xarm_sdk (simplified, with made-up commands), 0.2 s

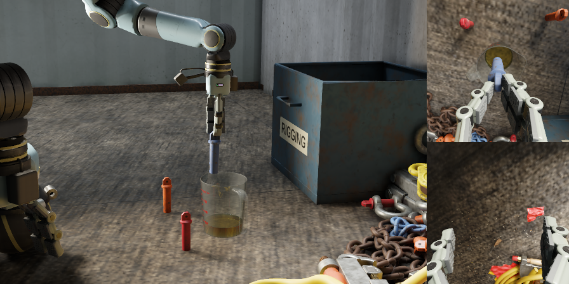R 629 -241 264, 0 0 -100, 0 100 0, 104. L 449 530 271, -1 0 -100, -65 76 1, 11. Camera 1223 -689 614, -52 82 -25, 84 54 0
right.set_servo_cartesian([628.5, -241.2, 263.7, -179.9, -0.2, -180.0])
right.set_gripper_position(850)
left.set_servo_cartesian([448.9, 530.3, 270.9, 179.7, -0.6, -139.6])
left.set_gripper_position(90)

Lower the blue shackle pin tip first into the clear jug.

right.set_servo_cartesian([628.5, -241.3, 263.8, -179.9, -0.2, -180.0])
left.set_servo_cartesian([451.3, 530.4, 246.3, 179.6, -0.6, -139.6])
left.set_gripper_position(0)
